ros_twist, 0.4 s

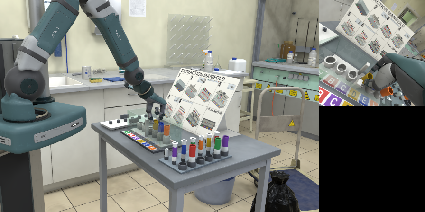R 281 456 90, -6 6 -100, 56 83 2, 7, tips 15 31 124, 16 62 125, 7 45 62. Base. Camera 827 -632 464, -43 87 -25, 89 45 3

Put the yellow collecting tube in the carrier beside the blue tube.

twist: {linear: {x: 0.000, y: -0.001, z: -0.001}, angular: {x: 0.00, y: 0.00, z: 0.00}}
gripper: {position: 0.011}
thumb: {thumb_x: -0.002, thumb_y: -0.031, thumb_z: 0.007}
index: {index_x: -0.005, index_y: 0.033, index_z: 0.008}
middle: {middle_x: 0.000, middle_y: 0.000, middle_z: 0.000}
cmd_vel: {linear: {x: 0.000, y: 0.000}, angular: {z: 0.000}}
